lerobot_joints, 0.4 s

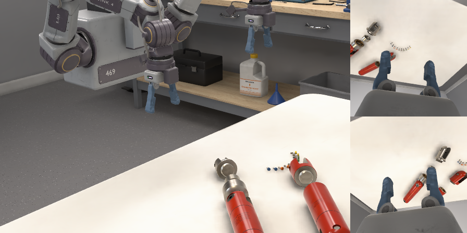R joints 151 15 32 105 42 -48 -10, 387 -175 238, 0 0 -100, 0 100 0, 72. L joints 152 12 36 85 64 -62 -33, 410 188 318, 0 0 -100, 0 100 0, 72. Torso joints 397. Base. Camera 1385 -1116 700, -67 66 -34, 71 70 -4
{"right_j1.pos": 151.5, "right_j2.pos": 15.2, "right_j3.pos": 32.1, "right_j4.pos": 105.0, "right_j5.pos": 42.3, "right_j6.pos": -48.2, "right_j7.pos": -10.4, "right_grip.pos": 100, "left_j1.pos": 151.7, "left_j2.pos": 12.0, "left_j3.pos": 35.9, "left_j4.pos": 85.3, "left_j5.pos": 64.4, "left_j6.pos": -61.7, "left_j7.pos": -32.6, "left_grip.pos": 100, "t1.pos": 397.0, "forward.pos": 0.0, "left.pos": 0.0, "turn_left.pos": 0.0}

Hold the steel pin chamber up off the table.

{"right_j1.pos": 151.7, "right_j2.pos": 15.5, "right_j3.pos": 32.2, "right_j4.pos": 105.7, "right_j5.pos": 42.4, "right_j6.pos": -48.0, "right_j7.pos": -10.2, "right_grip.pos": 100, "left_j1.pos": 151.9, "left_j2.pos": 12.5, "left_j3.pos": 36.3, "left_j4.pos": 86.1, "left_j5.pos": 64.5, "left_j6.pos": -61.4, "left_j7.pos": -32.2, "left_grip.pos": 100, "t1.pos": 397.0, "forward.pos": 69.7, "left.pos": 20.8, "turn_left.pos": 0.0}
